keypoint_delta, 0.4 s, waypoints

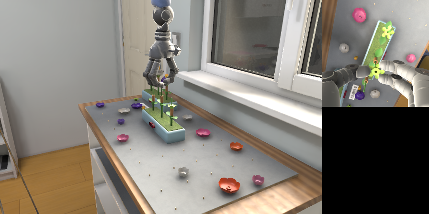R 4 270 969, -2 100 0, -74 -1 -68, 16, tips 0 -21 158, 15 17 160, -15 17 160. Base. Camera 469, 0 35 94, 100 0 0

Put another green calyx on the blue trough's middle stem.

R501535500489499491510499510t500502500i500497499m500497499 B500500500
